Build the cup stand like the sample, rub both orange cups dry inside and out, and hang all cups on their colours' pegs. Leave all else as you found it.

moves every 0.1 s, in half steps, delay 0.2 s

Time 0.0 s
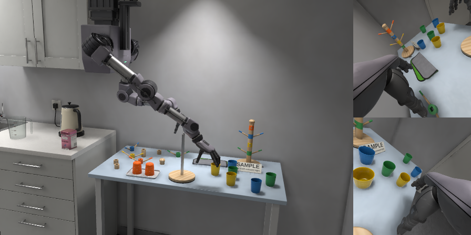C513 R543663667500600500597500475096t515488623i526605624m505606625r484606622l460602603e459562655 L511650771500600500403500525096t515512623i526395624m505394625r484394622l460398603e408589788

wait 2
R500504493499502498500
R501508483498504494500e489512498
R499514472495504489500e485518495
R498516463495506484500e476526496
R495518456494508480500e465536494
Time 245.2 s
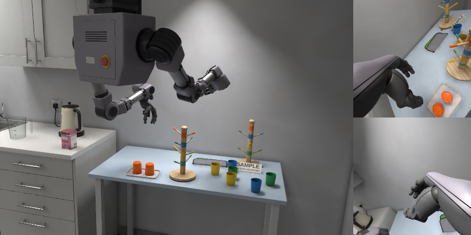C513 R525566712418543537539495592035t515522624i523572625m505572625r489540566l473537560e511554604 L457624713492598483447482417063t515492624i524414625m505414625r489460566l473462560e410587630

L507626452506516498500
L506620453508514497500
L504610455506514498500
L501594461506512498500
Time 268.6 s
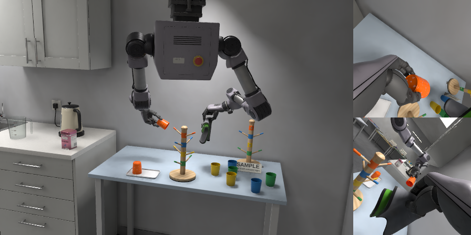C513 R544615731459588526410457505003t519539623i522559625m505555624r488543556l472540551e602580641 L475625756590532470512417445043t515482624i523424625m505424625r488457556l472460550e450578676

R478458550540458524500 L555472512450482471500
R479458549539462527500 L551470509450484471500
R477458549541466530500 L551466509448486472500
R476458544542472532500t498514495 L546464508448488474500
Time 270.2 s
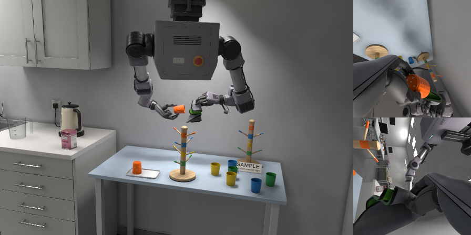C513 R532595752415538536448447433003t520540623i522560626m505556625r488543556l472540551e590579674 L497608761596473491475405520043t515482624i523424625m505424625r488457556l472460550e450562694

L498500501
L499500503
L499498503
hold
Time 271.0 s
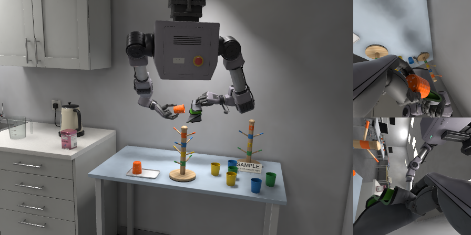C513 R533595752415538536448447433003t520540623i522560626m505556625r488543556l472540551e590579674 L497608761596473491475405520043t515482624i523424625m505424625r488457556l472460550e450561694

hold
hold
Lt502471492i500514498m500515495
hold
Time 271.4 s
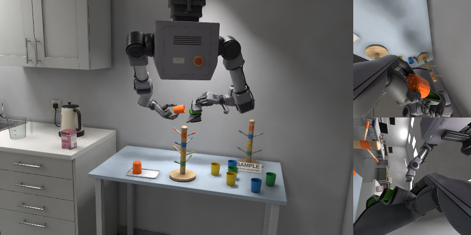C513 R533595752415538536448447433003t520540623i522560626m505556625r488543556l472540551e590579674 L497608761596473491475405520043t515482624i523424625m505424625r488457556l472460550e450561694

R493500500
R478502500
R463504502501502497500
R450504504
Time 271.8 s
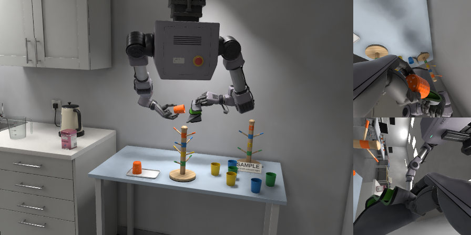C513 R531595752415538536448447433003t520540623i522560626m505556625r488543556l472540551e589579674 L497608761596473491475405520043t514482624i523424626m505424625r488457556l472460550e450561694

R444502503501504497500
R443502504501504497500
R450498499500506493500
R455492496502508492500
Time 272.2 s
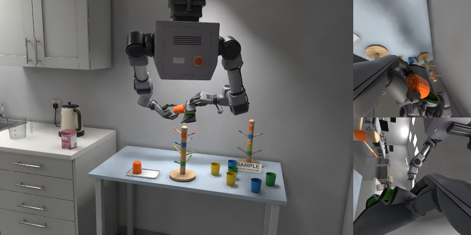C513 R520596752417540538445448435003t520540623i522560626m505556625r488543556l472540551e580582673 L497608761596473491475405520043t514482624i523424626m505424625r488457556l472460550e450561695

R460486490501512490500t498515494
R466482489501512490500
R469484489502512489500
R468488495502512489500
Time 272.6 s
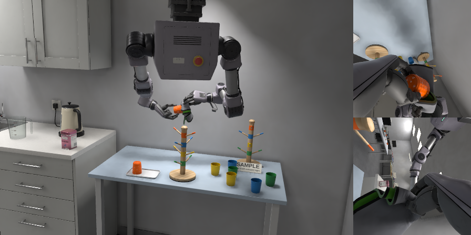C513 R512594751423546544437452439003t520540623i522560626m505555624r488543556l472540551e574586668 L497608761596473491475405520043t514482624i523424626m505424625r488457556l472460550e450561695

R467496497502510492500
R467500500501508494500
R471504502499506496500
R476504504
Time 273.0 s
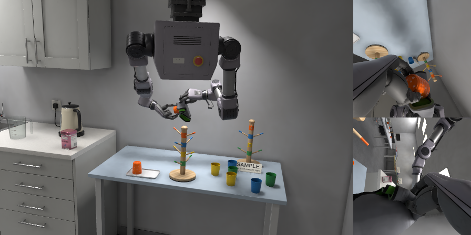C513 R505592751429550550430457443003t520539623i522559626m505555624r488543556l472540551e565588664 L497608761596473491475405520043t514482624i523424626m505424625r488457556l472460550e450561695

R483502504
R489502502
R496502501
hold
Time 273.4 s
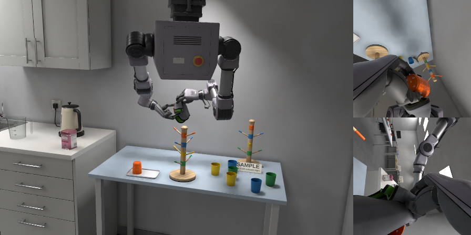C513 R501593751431551551428458444003t520539623i522559626m505555624r488543556l472540551e560588664 L497608761596473491475405520043t514482624i523424626m505424625r488457556l472460550e450561695

hold
hold
R500502500
R501506502
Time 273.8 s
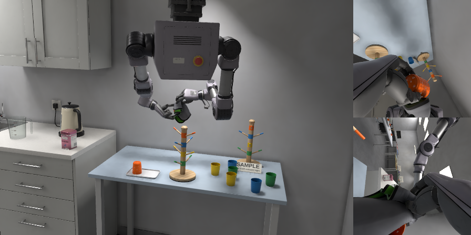C513 R501593751431551551428458444003t520539623i522559626m505555624r488543556l472540551e559588664 L497608761596473491475405520043t514482624i523424626m505424625r488457556l472460550e450561694

R501508504
R502508506 Lt504471492i500514497
R502508506 Lt503470492i499517496m500517495
R503510505
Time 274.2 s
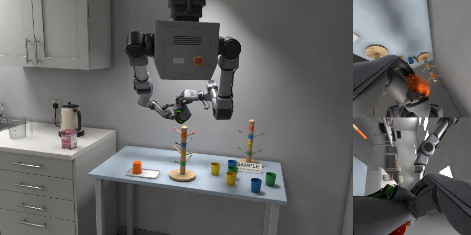C513 R501595752431551551428458444003t520539623i522559626m505555624r488543556l472540551e560588664 L497608761596473491475405520043t515482624i523424626m505424625r488457556l472460550e450561694

R503510505
R503508505
R503506505
R500498500 L500500500
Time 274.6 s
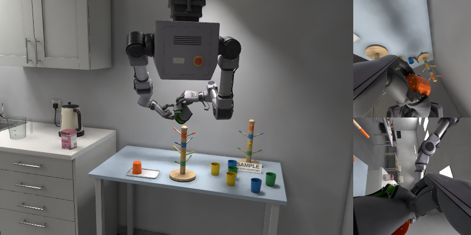C513 R502596753430550551428458444003t519539623i522559626m505555624r488543556l472540551e560588665 L497608761596473491475405520042t515482624i523424625m505424625r488457556l472460550e450561694

hold
hold
hold
hold
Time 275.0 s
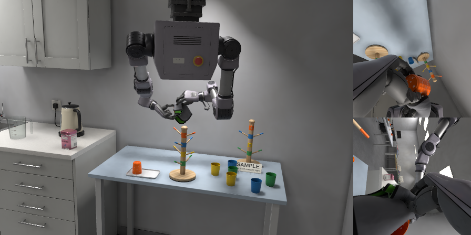C513 R502596753431551551428458444003t520539623i522559626m505555624r488543556l472540551e560588665 L497608761596473491475405520042t515482624i523424625m505424625r488457556l472460550e450561695

hold
hold
hold
R498500501
